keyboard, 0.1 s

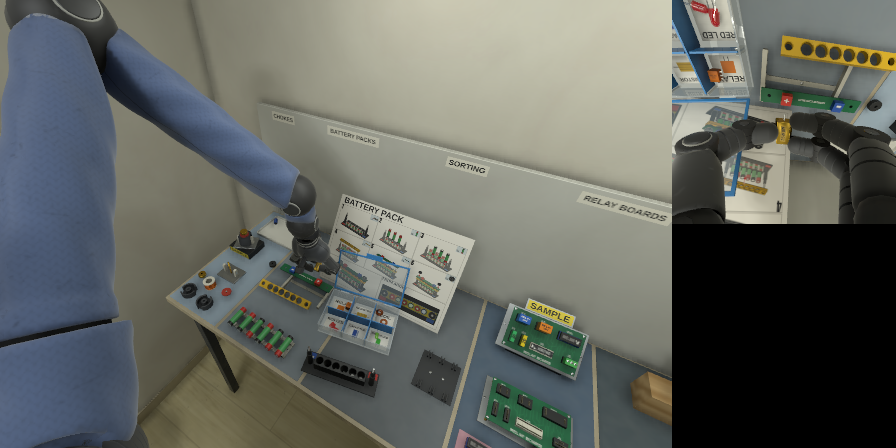R -51 730 646, 10 95 30, -91 -4 42, 11, tips 0 -18 158, 15 15 160, -15 15 159. Base. Camera 845, 1 65 76, 100 -1 0

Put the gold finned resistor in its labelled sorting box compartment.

> d23 s16 k1 q1 l1 x3
